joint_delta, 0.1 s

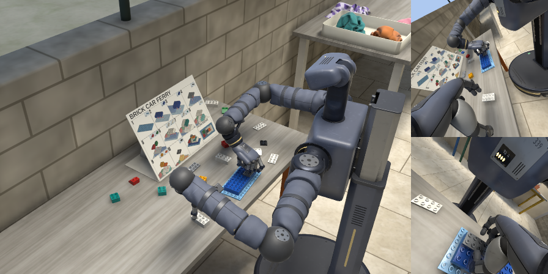R joints 84 11 -89 97 122 -90 -87, 326 30 38, -2 -3 -100, -100 9 2, 21, tips 17 22 107, 17 72 108, 6 43 66, -10 42 58, -22 41 53. L joints 93 95 -76 104 129 -92 -64, 358 420 163, 0 0 -100, -18 98 0, 76, tips 15 -1 124, 24 -93 125, 6 -93 125, -10 -40 66, -21 -39 60. Torso joints 504. Base. Camera -128 1362 1177, 36 -74 -57, -90 -44 0

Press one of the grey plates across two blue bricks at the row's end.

R501508507513498507500501t500500499i499500499m500500506r500498505l501499504 L500500500499500500499499t500501500i500500500m500500500r500500499l499500500 B500500500
